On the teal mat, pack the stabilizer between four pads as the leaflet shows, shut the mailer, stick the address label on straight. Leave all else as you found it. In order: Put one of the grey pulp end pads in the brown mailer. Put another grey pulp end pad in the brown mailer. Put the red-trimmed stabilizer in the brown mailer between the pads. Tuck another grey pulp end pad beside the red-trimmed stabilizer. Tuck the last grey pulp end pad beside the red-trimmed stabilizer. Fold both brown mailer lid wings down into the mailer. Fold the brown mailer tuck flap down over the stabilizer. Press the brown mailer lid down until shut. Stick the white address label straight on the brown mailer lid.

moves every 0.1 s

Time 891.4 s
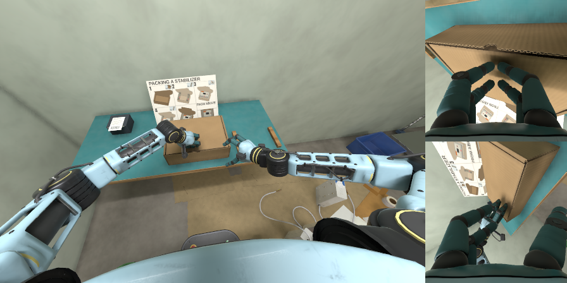C553 R516625340437545563508585448089t516487630i519591616m481588618r481494629e615569279 L475648359532586540406535499003t518509631i519490631m481490631r481511631e411590277 E491553

hold
hold
L499490500t501516501i500488500m500488500r500511500
L495477499t501523501i500485500m500485500r500515500
L483468494t500522500
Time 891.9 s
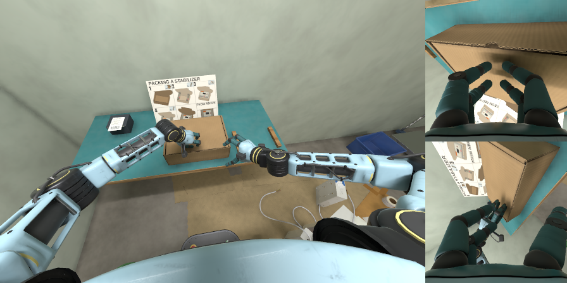C553 R515625339436545563508585448089t516487630i519591616m481588618r481494629e615569278 L474645358532586540406535499023t519522632i519482631m481482631r481518632e410589276 E491553

L471467487t499506499
L460469480t499497499
L453471476
L449471474t500496500
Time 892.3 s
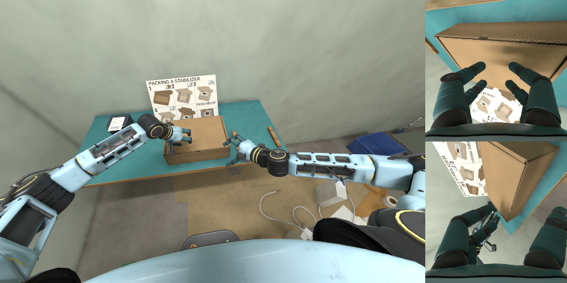C553 R516625339436545563508585448089t516487630i519591616m481588618r481494629e615569278 L463634353532586541406535499036t518527631i519475631m481475631r481525631e398585270 E491553

L451473475e460478469
L465481481t500499500
hold
hold
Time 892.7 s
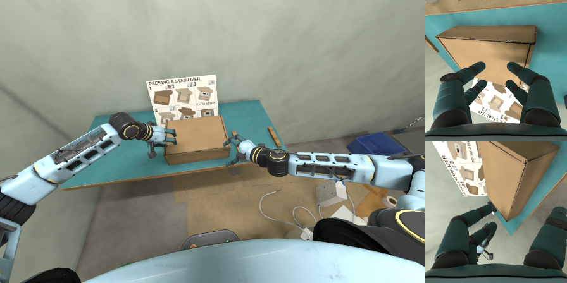C553 R516625340436545563508585448089t516487630i519591616m481588618r481494629e615569279 L450627346532586541406535499034t519525631i519475631m481475631r481526631e388579262 E491553

hold
hold
L499500499
B503502500
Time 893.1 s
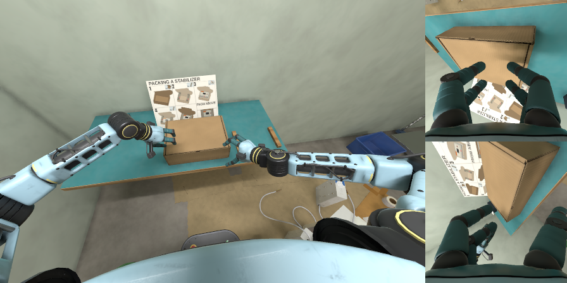C553 R515625340436545563508585448089t516487630i519591616m481588618r481494629e615569278 L449626346532586540406535499034t519525631i519475631m481475631r481526631e387579262 E491553

B510509500
B521519500
B531528500
B538534501
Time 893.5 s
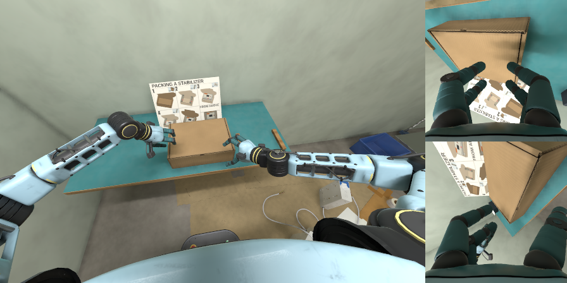C553 R515625340436544563508585448089t516487630i519591616m481588618r481494629e614569279 L449626346532586540406535499034t519525631i519475631m481475631r481526631e386579262 E491553

B541538501
B542539500
B541537500
B536532501
